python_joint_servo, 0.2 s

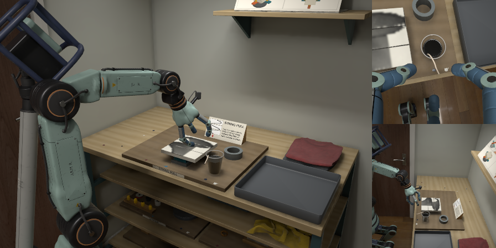R joints 16 -21 106 1 52 113, 434 -114 1000, 46 -18 -87, -58 -80 -14, 60, tips 0 -38 146, 33 19 147, -33 19 146. Torso joints 14. Base. Camera -489 -724 1489, 75 54 -37, 58 -82 -2
arm.servo_j([0.284, -0.364, 1.847, 0.010, 0.911, 1.968])
arm.gripper.move(0.060)
arm.move_thumb(0.000, -0.038, 0.146)
arm.move_index(0.033, 0.019, 0.147)
arm.move_middle(-0.033, 0.019, 0.146)
torso.move(0.014)
base.move(0.000, 0.000, 0.000)

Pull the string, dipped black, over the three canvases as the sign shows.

arm.servo_j([0.287, -0.371, 1.727, 0.004, 1.056, 1.985])
arm.move_index(0.033, 0.019, 0.146)
